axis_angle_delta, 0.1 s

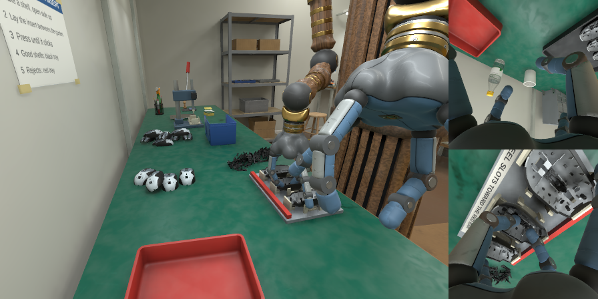R 288 65 40, 0 -3 -100, 100 -9 0, 22, tips 0 -21 179, 139 0 162, 0 21 179, -139 0 163. L 441 473 247, 38 24 -89, -92 6 -38, 72, tips 0 46 179, 146 0 158, 0 -46 179, -146 0 158. Camera 651 644 401, -23 -91 -35, -97 25 -1

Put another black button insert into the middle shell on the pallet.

right position: 0.0 0.0 1.3; gripper: 2.3; thumb: 0.0 0.0 0.0; index: -0.1 0.0 0.0; middle: 0.0 0.0 0.0; ring: -0.1 0.0 -0.1
left position: 0.0 0.0 0.0; rotation: 0.99 0.14 0.03 0.1; gripper: 7.2; thumb: 0.0 0.0 0.0; index: -0.1 0.0 0.1; middle: 0.0 0.0 0.0; ring: 0.0 0.0 0.0
